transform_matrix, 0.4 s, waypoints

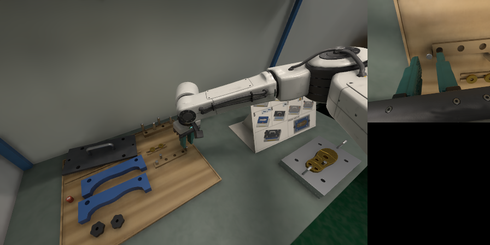R 834 -93 63, 0 0 -100, -1 100 0, 27. Base. Head -35 42. Camera 511 147 540, 61 -42 -67, -57 -82 0
matrix: -1.000 -0.007 -0.002 0.834 -0.007 1.000 0.000 -0.093 0.002 0.000 -1.000 0.063; gripper: 0.027
base: 0.000 0.000 0.000
head: -0.609 0.735

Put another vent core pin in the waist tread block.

matrix: -1.000 -0.008 -0.001 0.833 -0.008 1.000 0.000 -0.093 0.001 0.000 -1.000 0.037; gripper: 0.000
base: 0.000 -0.001 0.000
head: -0.607 0.735
